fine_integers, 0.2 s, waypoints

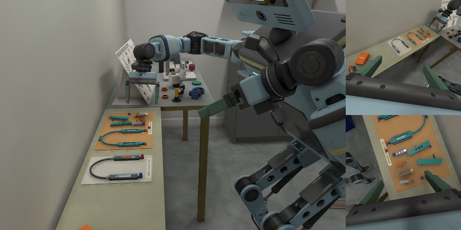R 550 -333 69, 15 39 -91, 95 -32 2, 110. L 463 265 269, 50 -64 -59, -83 -55 -10, 110. Base. Camera 704 786 504, -23 -88 -41, -97 25 -1
55033,-33322,6870,-23203,-16776,-5272,11000,46318,26479,26949,21922,-12505,11898,11000,0,0,0

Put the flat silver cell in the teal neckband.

55061,-33608,6674,-23690,-16143,-5142,11000,46310,26482,26940,21922,-12506,11901,11000,0,0,0
